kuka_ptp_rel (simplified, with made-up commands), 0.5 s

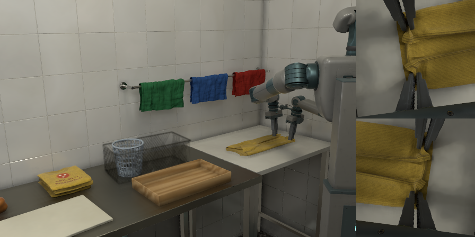R joints 46 -12 -47 63 25 -93 4, 646 149 17, 11 12 -99, 71 -71 0, 6. L joints 67 24 -77 51 78 -81 -110, 737 241 17, -8 -8 -99, -70 71 0, 6. Torso joints 885. Base. Camera -1650 555 710, 96 14 -24, 14 -99 -2

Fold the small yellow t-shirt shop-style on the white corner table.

R: PTP_REL {A1 -0.15, A2 -0.23, A3 -0.14, A4 0.15, A5 -0.19, A6 -0.05, A7 0.34}
R: GRIP(6.2)
L: PTP_REL {A1 -0.08, A2 0.37, A3 0.06, A4 0.39, A5 0.13, A6 -0.29, A7 0.00}
L: GRIP(5.8)
